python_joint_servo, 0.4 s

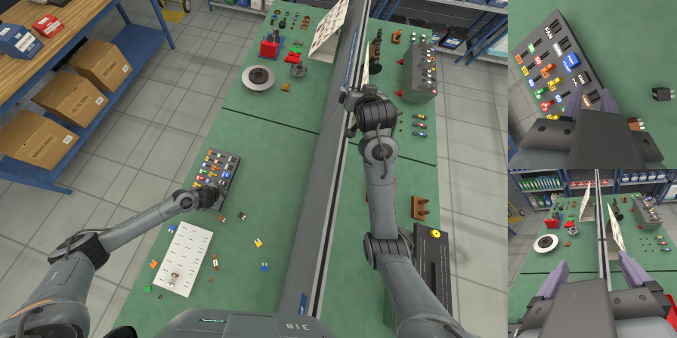R joints 25 21 -11 105 0 -70 20, 684 -314 511, 85 -19 -49, -16 -98 9, 94. L joints 21 41 -64 95 -23 -46 31, 435 174 107, 41 -12 -90, -79 -54 -29, 36. Torso joints 716. Base. Camera 216 3 973, 36 2 -93, 6 -100 0
right.servo_j([0.440, 0.358, -0.187, 1.829, -0.002, -1.220, 0.358])
right.gripper.move(0.094)
left.servo_j([0.359, 0.718, -1.113, 1.650, -0.395, -0.805, 0.549])
left.gripper.move(0.036)
torso.move(0.716)
base.move(0.000, 0.000, 0.000)

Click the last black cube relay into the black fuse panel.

right.servo_j([0.440, 0.358, -0.186, 1.829, -0.003, -1.219, 0.358])
left.servo_j([0.498, 0.557, -1.218, 1.620, -0.934, -0.920, 0.380])
